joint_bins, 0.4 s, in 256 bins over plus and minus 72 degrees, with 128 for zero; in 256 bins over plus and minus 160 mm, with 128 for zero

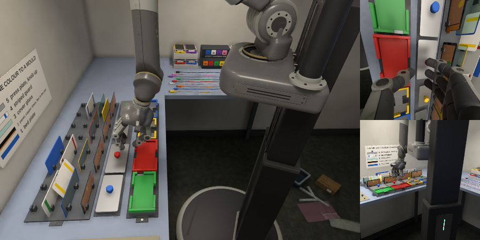R joints -21 52 4 129 16 -22 -5, 464 189 97, 28 12 -95, 88 37 30, 25, tips 0 -25 176, 30 23 178, 0 23 178, -30 23 178. Torso joints 990. Base. Camera 82 784 712, 24 -77 -59, -95 -32 4

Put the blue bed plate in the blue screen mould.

121 130 120 100 123 163 119 41 128 128 128 128 128 128 128 128 128 128 128 128 128 128 128 128
